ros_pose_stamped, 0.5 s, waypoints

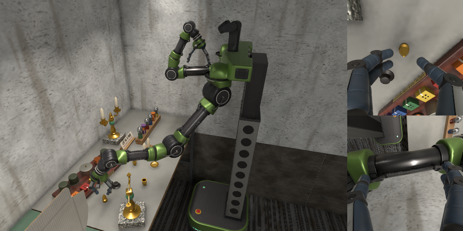R 269 -207 1389, 0 0 -100, 100 0 0, 126, tips 0 -75 146, 12 74 147, -12 74 147. L 610 635 875, 0 0 -100, 92 38 0, 42, tips 0 30 145, 12 -29 146, -12 -29 146. Base. Camera -22 1383 1854, 25 -83 -49, -96 -28 -1
right_pose: {position: {x: 0.2689, y: -0.2073, z: 1.3893}, orientation: {x: -0.707, y: -0.707, z: 0.001, w: 0.000}}
right_gripper: {position: 0.1261}
right_thumb: {thumb_x: 0.0000, thumb_y: -0.0748, thumb_z: 0.1456}
right_index: {index_x: 0.0115, index_y: 0.0736, index_z: 0.1467}
right_middle: {middle_x: -0.0115, middle_y: 0.0736, middle_z: 0.1467}
left_pose: {position: {x: 0.6102, y: 0.6354, z: 0.8754}, orientation: {x: -0.556, y: -0.831, z: 0.000, w: 0.000}}
left_gripper: {position: 0.0419}
left_thumb: {thumb_x: 0.0000, thumb_y: 0.0299, thumb_z: 0.1453}
left_index: {index_x: 0.0115, index_y: -0.0290, index_z: 0.1463}
left_middle: {middle_x: -0.0115, middle_y: -0.0292, middle_z: 0.1463}
base: {forward: 0.0000, left: 0.0000, turn_left: 0.000}

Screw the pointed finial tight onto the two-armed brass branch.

right_pose: {position: {x: 0.2689, y: -0.2074, z: 1.3893}, orientation: {x: -0.707, y: -0.707, z: 0.000, w: 0.001}}
left_pose: {position: {x: 0.6089, y: 0.6345, z: 0.8166}, orientation: {x: -0.556, y: -0.831, z: 0.001, w: 0.001}}
left_gripper: {position: 0.0420}
left_thumb: {thumb_x: 0.0000, thumb_y: 0.0300, thumb_z: 0.1450}
left_index: {index_x: 0.0115, index_y: -0.0287, index_z: 0.1463}
left_middle: {middle_x: -0.0115, middle_y: -0.0290, middle_z: 0.1463}
base: {forward: 0.0000, left: -0.0001, turn_left: 0.000}
